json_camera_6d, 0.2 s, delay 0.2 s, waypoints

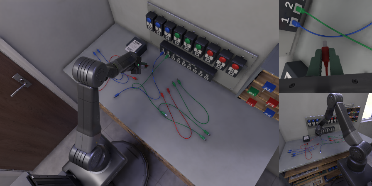R 37 -185 1219, 60 -11 79, -4 99 16, 13. Base. Camera 1145, -12 -43 -90
{"arm": {"position": [0.037, -0.185, 1.219], "rotation": [0.796, 0.126, -0.592, -0.038, 0.986, 0.160], "gripper": 0.013}, "base": [0.000, 0.000, 0.000]}

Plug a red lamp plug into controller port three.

{"arm": {"position": [0.130, -0.173, 1.221], "rotation": [0.938, 0.173, -0.300, 0.025, 0.831, 0.556], "gripper": 0.000}, "base": [0.000, -0.001, 0.000]}
